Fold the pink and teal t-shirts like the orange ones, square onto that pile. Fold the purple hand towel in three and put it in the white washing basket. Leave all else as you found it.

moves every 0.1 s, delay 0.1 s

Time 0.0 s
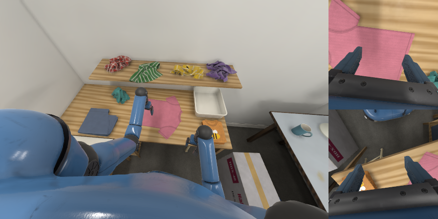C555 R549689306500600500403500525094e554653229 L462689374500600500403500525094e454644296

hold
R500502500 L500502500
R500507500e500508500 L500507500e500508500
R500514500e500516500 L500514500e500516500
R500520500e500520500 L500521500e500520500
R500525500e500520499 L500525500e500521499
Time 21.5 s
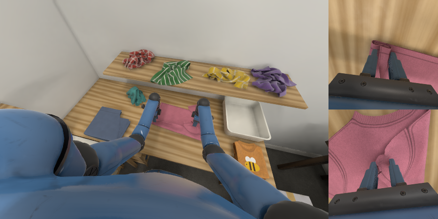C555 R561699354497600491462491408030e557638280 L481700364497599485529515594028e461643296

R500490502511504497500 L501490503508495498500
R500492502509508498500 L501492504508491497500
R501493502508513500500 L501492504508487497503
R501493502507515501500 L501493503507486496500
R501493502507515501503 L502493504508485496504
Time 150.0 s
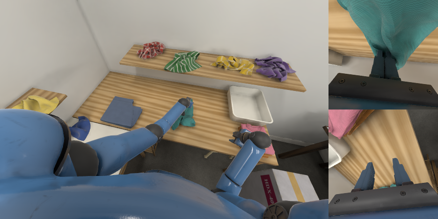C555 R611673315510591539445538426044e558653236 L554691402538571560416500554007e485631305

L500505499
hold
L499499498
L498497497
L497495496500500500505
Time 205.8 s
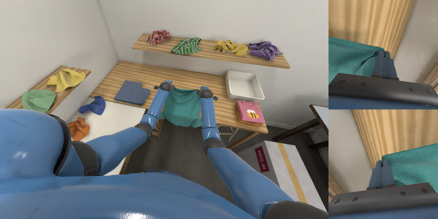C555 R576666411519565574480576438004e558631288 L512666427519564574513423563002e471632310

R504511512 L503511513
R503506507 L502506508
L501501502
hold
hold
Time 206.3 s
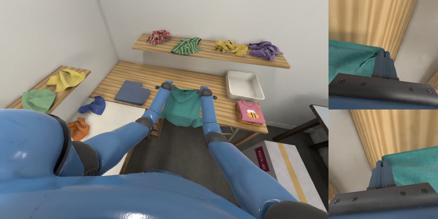C555 R577670415518565574480576438004e559628292 L514670431519564574513424563002e472629313

hold
hold
hold
hold
L499500499 B501500500
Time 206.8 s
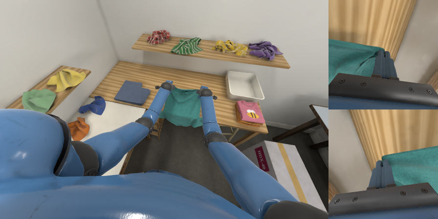C555 R577670415518565574480576438004e559628292 L514670431519564574513423563002e472629314

R499499498 L499499497 B502500500
R499500497 L499499497 B503500500
R499500497 L499500497 B503500500
R499500497 L499501496 B504500500
R499500495 L499500495 B505500500
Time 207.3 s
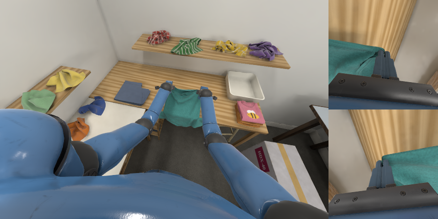C555 R577670414518565574480576438004e559630291 L513670430519564574513423563002e472631312

R499500494 L499499495 B505500500
R499499494 L499500494 B506500500
R498499494 L499500493 B507500500
R498500493 L498500493 B507500500
R498501492 L498500493 B507500500
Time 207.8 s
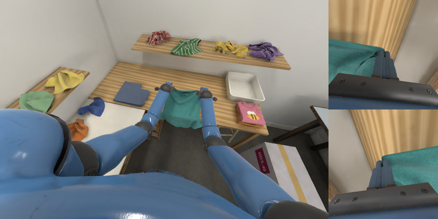C555 R576670411518565574480576438004e558632288 L513670427519564574513423563002e471633310

R498499492 L498500491 B508500500
R498499491 L498499491 B509500500
R498500490 L498499491 B510500500
R497500490 L497500490 B511500500
R497500490 L497500490 B511500500
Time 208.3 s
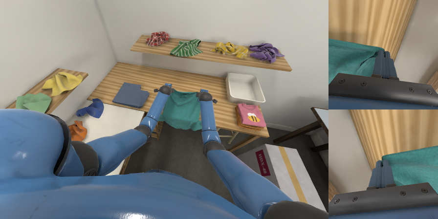C555 R575670406518565574480576438004e558636283 L511670423519564574513423563002e469636305

R497500490 L497501489 B511500500
R497500488 L498499488 B512500500
R497499487 L497499487 B512500500
R497500487 L497499488 B513500500
R497500488 L497501487 B513500500
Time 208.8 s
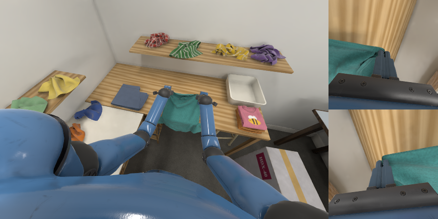C555 R573670400518565574480576438004e557640277 L510670416519564574513423563002e467640299

R496500487 L497500487 B514500500
R496500486 L496500487 B514500500
R497500486 L496500486 B515500500
R497499486 L496500485 B515500500
R496499485 L496500485 B515500500
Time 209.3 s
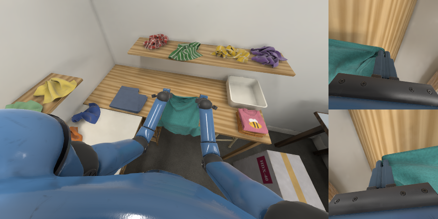C555 R571670392518565574480576438004e556644270 L508670409519564574513423563002e465644293

R496500484 L496499485 B515500500
R497500485 L496500484 B516500500
R496500485 L496500484 B516500500
R496500484 L497500485 B516500500
R496500484 L496500485 B517500500
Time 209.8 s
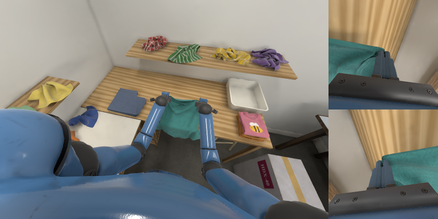C555 R569670384518565574480576438004e555647262 L506670400519564574513423563002e462648285

R496500484 L496499484 B517500500
R496500484 L496500483 B517500500
R496500483 L496500483 B517500500
R496500483 L496500483 B517500500
R496500484 L496500484 B517500500
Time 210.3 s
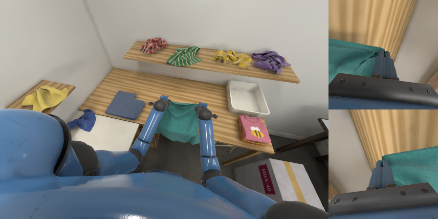C555 R567670375518565574480576438004e554650253 L503670391519564574513423563002e459650277

R496500483 L495500484 B517500500
R496499483 L496500483 B517500500
R495499484 L496500483 B517500500
R495500483 L496499483 B517500500
R496500483 L496500483 B517500500
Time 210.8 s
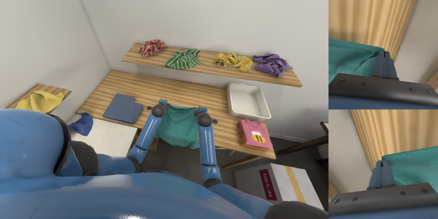C555 R564670365519565574480576438004e554652244 L501670381519564574513423563002e455652268

R496500484 L496500484 B517500500
R496500484 L496500484 B517500500
R496500484 L496500484 B517500500
R496500484 L496500484 B517500500
R496500484 L496499484 B516500500
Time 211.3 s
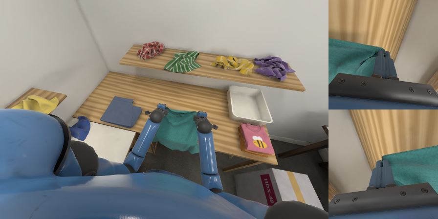C555 R562670357518565574480576438004e553653236 L499670373519564574513423563002e451653261

R496500484 L496500484 B516500500
R496500484 L496500485 B516500500
R496499485 L496499485 B516500500
R497500486 L496500485 B515500500
R497500486 L497500486 B515500500
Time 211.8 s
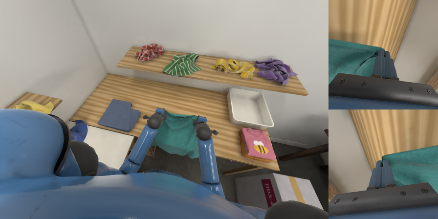C555 R559670348518565574480576438004e554653228 L496670364519564574513423563002e447653253

R497500486 L497500486 B514500500
R497500486 L496500486 B514500500
R496500487 L496500487 B514500500
R496499487 L497500488 B513500500
R497500488 L497500488 B512500500
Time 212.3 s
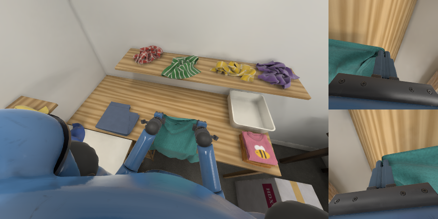C555 R557670340518565574480576438004e555652219 L494670356519564574513423563002e442652246

R497500488 L497499488 B512500500
R497499488 L497499488 B512500500
R497500489 L497500489 B512500500
R498500490 L498500490 B511500500
R498500490 L498500491 B510500500
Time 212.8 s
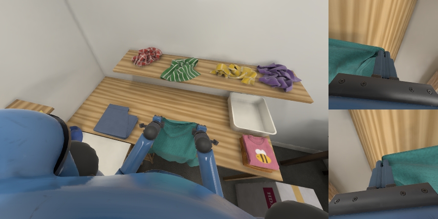C555 R556670333518565574480576438004e556651213 L492670349519564574513423563002e438651241

R498499491 L498500491 B509500500
R498499491 L498499491 B509500500
R498500491 L497500491 B508500500
R498500493 L498500492 B508500500
R498500494 L499500493 B507500500
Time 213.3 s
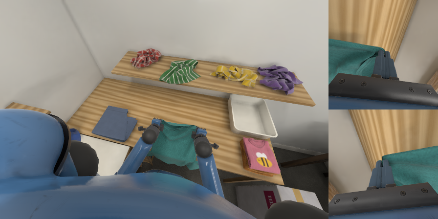C555 R555670328518565574480576438004e558650208 L491670344519564574513423563002e435650237

R498500494 L498500494 B507500500
R499500494 L498500495 B506500500
R499500495 L499499495 B505500500
R499500495 L499499495 B504500500
R499499496 L499500496 B504500500
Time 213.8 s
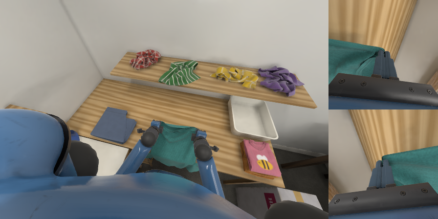C555 R554670325518565574480576438004e559649205 L491670341519564574513423563002e433649235

R499499497 L499500497 B503500500
R499500498 L499500498 B502500500
B502500500
R500499499 L500500499
L500500499
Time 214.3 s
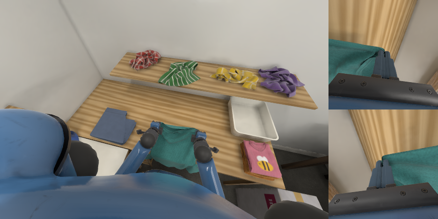C555 R553670324518565574480576438004e559649204 L490670340519564574513423563002e432649234

hold
hold
hold
hold
R502503508498500500500 L502503508498500501500
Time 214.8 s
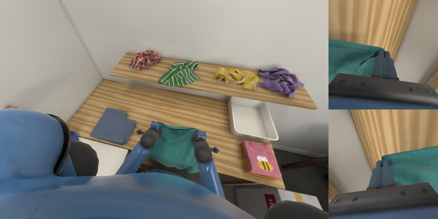C555 R553670324518565574480576438004e559649204 L490670340519564574513423563002e432648234

R504506516496500501500 L504507516496500501500
R506508519495500501500 L505508520495500501500
R506509519494500501500 L505508519494500501500
R505508518495500501500 L505508518494500501500
R504507517495500501500 L505508517495500502500
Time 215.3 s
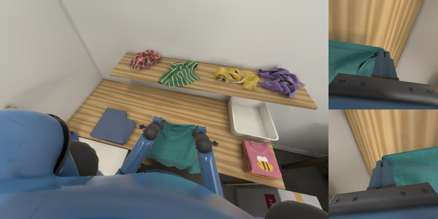C555 R556674332517571568479570432004e556652214 L492674348518571569514429569002e439651241

R504507517495500501500 L504507517495500502500
R505508517495500502500 L504507517495500501500
R505508517495500502500 L504508517495500501500
R504508517495500501500 L505509516495500501500
R504508516495500501500 L504509516495500502500
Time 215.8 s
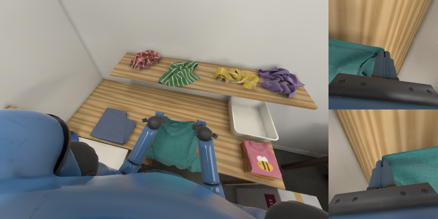C555 R559678342515578561477563426004e554653227 L495679358516577561516437576002e447653253

R504508516495500501500 L504508516495500502500
R504508515494500501500 L504508516494500501500
R504508515494500501500 L504508515493500501500
R504508515494500502500 L504508515493500502500
R505508516493500502500 L504508515494500502500
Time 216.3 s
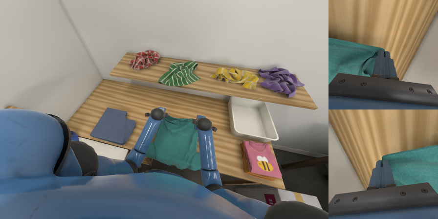C555 R561684352513585552476553419004e554652243 L498684368513585551518447583002e455652268

R504508515493500502500 L504508515494500502500
R504508515494500501500 L504508515493500501500
R504508514494500501500 L504508514493500501500
R504508514493500502500 L504508514494500502500
R503509514493500502500 L503509514494500502500
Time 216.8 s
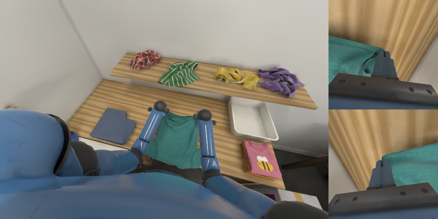C555 R564689360510591540474541413004e555649258 L500689376510591540519459589002e461649281

R503509513494500502500 L503509514493500502500
R504510513494500501500 L503510513493500502500
R503511513493500501500 L504510512494500501500
R503512512492500502500 L503511511493500501500
R503512511492500502500 L502513511492500502500
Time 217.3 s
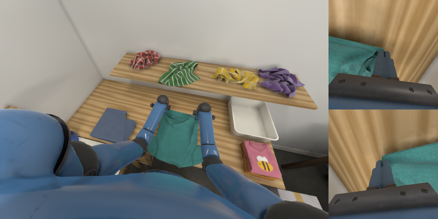C555 R565694367508595529473530408004e556645268 L502694383508595529520470593002e464645291

R503513510492500502500 L503514511491500503500
R502513509492500502500 L503513510492500502500
R501508506495500501500 L501508506495500501500
hold
hold
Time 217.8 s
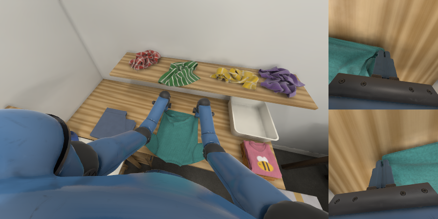C555 R566700371505598517473517405004e557637281 L503701387504599516521483596002e469637303

hold
R500500499
L501500500
hold
L501500500
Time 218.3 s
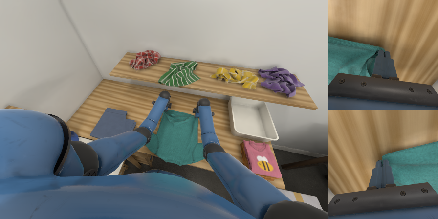C555 R566700371505598517473518405004e557637281 L503700387504599517521483596002e469637304

R500500500
hold
hold
hold
hold
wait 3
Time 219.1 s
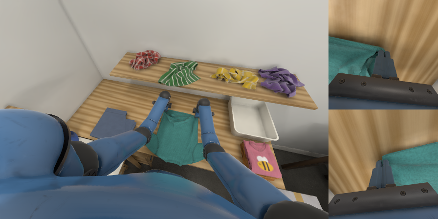C555 R566700371505598517473518405004e558637281 L503700387504599517521483596002e469637304

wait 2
R502502501498501501526 L499501503498500501528
R503503503496501502528 L499503505497500501530
R503501504 L499502505
R503499504499500500530 L499500505499500500525
R503498503 L499498503
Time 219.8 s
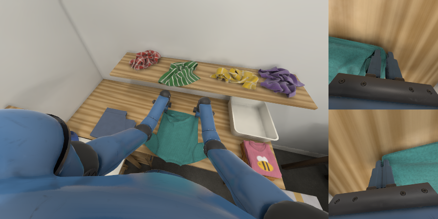C555 R567701372503599513471514405011e558634285 L503701389503599514521486597023e470635307

R503497501501500500510 L498496502501499500500
R503492498505503500500 L496492500505496498500
R504486495509507499500 L494486499509493496500
R506482492511509499500 L491482496510491495500
R507479490511509500500 L489479494510491495503
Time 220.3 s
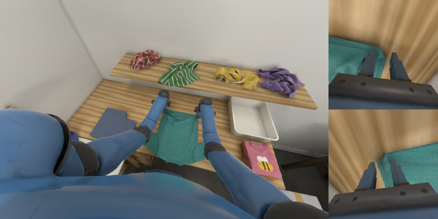C555 R569698372505598520467520408035e558637280 L501698390505598521515479597033e468638303

R507481489508509501500 L489481493506491496500
R507484489504509503500 L489484493502492496500
R508486488502508504500 L489486492500492495500
R508487486502508504500 L488487491500492495500
R508487483502508504500 L487487489500492495500
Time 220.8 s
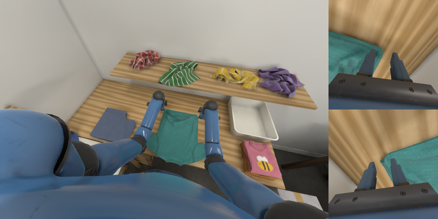C555 R574687365506595532450530419035e559645267 L494687385510594531495469595036e461645292

R508487481502508505500 L487486487500492495500
R508487480502508505500 L486487485500491495500
R509488479502509504500 L485489484500491495500
R508490477502509504500 L485490484500492495500
R508492478502507504500 L485492484500493496500
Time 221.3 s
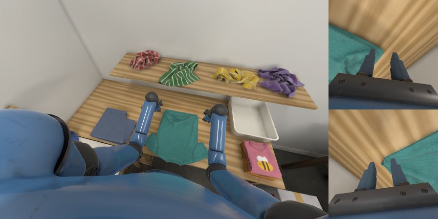C555 R578681356503594535436529429035e560648260 L487681379514593533478470593036e458648286

R505495486502504502500 L491495489500496498500
L497498496
hold
R500500501499500500500
hold
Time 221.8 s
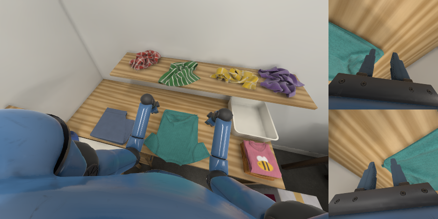C555 R580679349503593537430528434035e560650254 L483678374515593534471471591036e455650281

R500500500 L500500500
hold
hold
R500499500 L499499500
R500498500
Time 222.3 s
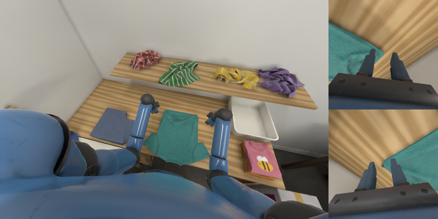C555 R580679349503593537430528434035e560650254 L483679374515593534471471591036e455650281

L499500500
hold
hold
hold
R487502491498507502505 L513503500499492497500
R475505483496514503509 L525506501498485495504
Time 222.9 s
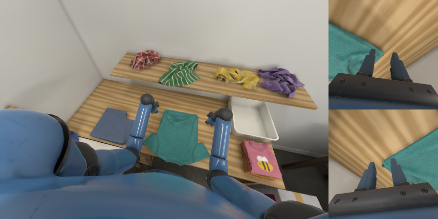C555 R580678349503593537430528434035e560650254 L483678374515593534471471591036e455650281

R471506480495517504500 L528506501497483496500
R472507480495517504513 L527507501497483496506
R473508481494516504500 L526508502498483495500
R473509482494516504504 L525509502498483495503
R474510484495516505500 L524509502498483495500
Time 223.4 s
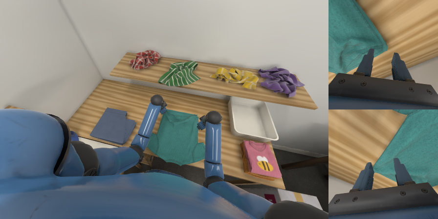C555 R564682338506596526411516458052e554651247 L499683375512593534439479577045e461648284

R476511484495516505504 L523509502498483495500
R476511484495517504500 L522510501498483495500
R477512485494517504504 L521510501497483495504
R478513486494516504500 L519510502497483495500
R478513486495516504500 L519511502498483495500
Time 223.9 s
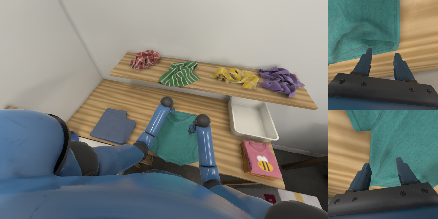C555 R551688331505599516401507485060e553652245 L510688376509594534418488556049e466646287

R479514487495514504500 L518511502499486495500
R480516488496512503500 L517512502499490496500
R481517489496511502500 L516513502499492497500
R481519489496511502500 L515513502499492497500
R482521489496511502500 L514514503500492497500
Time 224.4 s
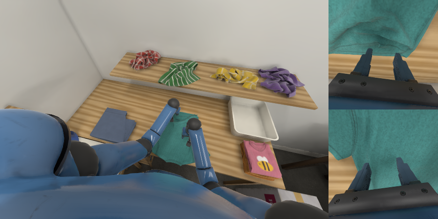C555 R540697324502600506401502511060e551652243 L520695377508594533406496535049e471644291

R485520491496511502500 L512514503500492497500
R491512495 L507509501
R497503498499502501500
hold
hold
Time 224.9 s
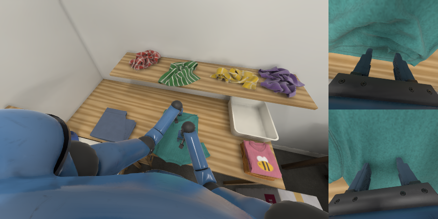C555 R534705320500600500403500525060e551652242 L525701378508594533403500525049e474642293

R500501500 L500502498
R500502500500499500500 L500506497
R500503500 L499507497
R500503500 L499506498
L500504499
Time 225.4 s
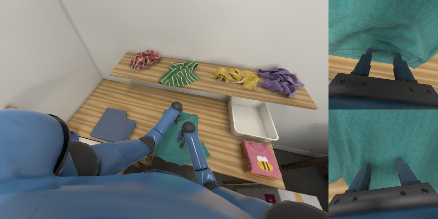C555 R534706320500600500403500525060e551652242 L524703377509594533403500525049e474642292

hold
hold
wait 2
R499501500 L500500500
L500501500
R500501500
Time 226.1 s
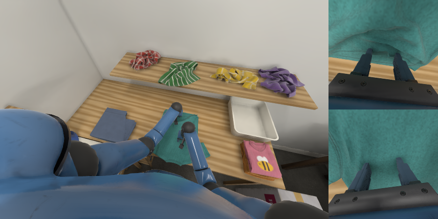C555 R534706320500600500403500525060e551652242 L524704377509594533403500525049e474642292

L500501500
hold
R500501500 L500500502
L501500505
L502499506
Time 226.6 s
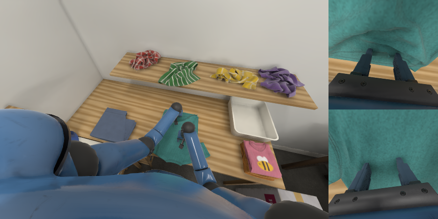C555 R534706320500600500403500525060e551652242 L525704378509594533403500525049e474642293

L502499506
L501500506
L501499506
R500502500 L501499506
L502500506
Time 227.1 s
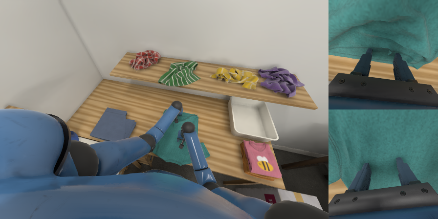C555 R534706320500600500403500525060e551652242 L525704381509594533403500525049e476640296

R500501500 L502501506
L502500507
L502500506
L501499505
L501499506
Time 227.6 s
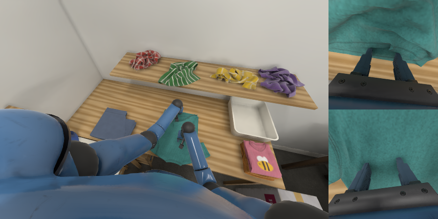C555 R534706320500600500403500525060e551652242 L526704384509594533403500525049e477638299

L502499506
L502500506
R500502500 L501499506
L501499505
hold
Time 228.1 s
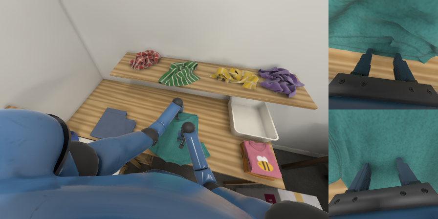C555 R534706320500600500403500525060e551652242 L527704388509594533403500525049e479635302

hold
hold
L498495492
L496490485499500500500
L496494483
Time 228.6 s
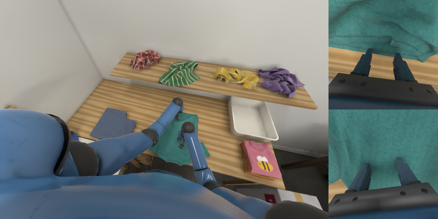C555 R534706320500600500403500525060e551652242 L527702386509594533403500525049e478636301

L497500485
L497502486
L497502488
L497504492
L499506496
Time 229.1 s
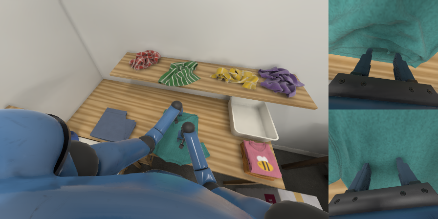C555 R534706320500600500403500525060e551652242 L525702378509594533403500525049e475641294

L500507498
L500506499
L500504499
L500501500
L500500503
